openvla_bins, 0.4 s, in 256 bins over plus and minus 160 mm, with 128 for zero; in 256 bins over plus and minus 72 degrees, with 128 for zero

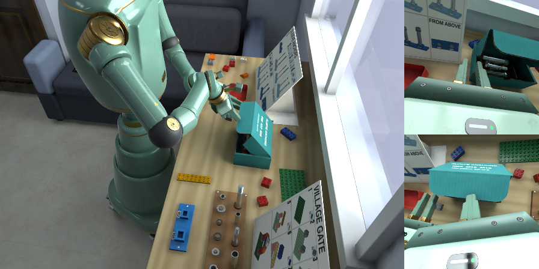R 131 -66 1198, 57 53 63, 12 71 -70, 0. L 154 -126 1337, 90 42 15, -21 70 -68, 19. Base. Camera 980, 0 -70 -71

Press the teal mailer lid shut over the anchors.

128 128 128 128 128 128 0 182 111 110 142 136 170 11 128 128 128
